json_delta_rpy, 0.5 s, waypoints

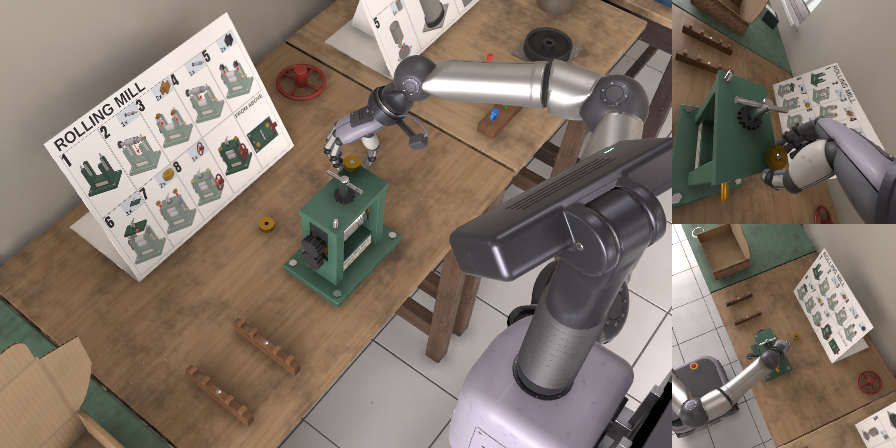R 516 -256 191, -1 -1 -100, 75 66 -1, 34, tips 12 16 105, 18 63 106, 3 62 105, -10 63 102. Base. Camera -21 465 1241, 37 -46 -81, -78 -62 0

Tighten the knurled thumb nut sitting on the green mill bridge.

{"arm": {"position": {"x": 1.5, "y": -1.6, "z": 0.4}, "rotation": {"roll": 0.2, "pitch": -0.6, "yaw": 55.9}, "grip": 0.42, "thumb": {"thumb_x": 0.0, "thumb_y": 0.1, "thumb_z": 0.0}, "index": {"index_x": 0.0, "index_y": -0.9, "index_z": 0.0}, "middle": {"middle_x": 0.0, "middle_y": 0.1, "middle_z": 0.0}, "ring": {"ring_x": 0.0, "ring_y": 0.1, "ring_z": 0.0}}, "base": {"forward": 0.1, "left": 0.0, "turn_left": 0.0}}
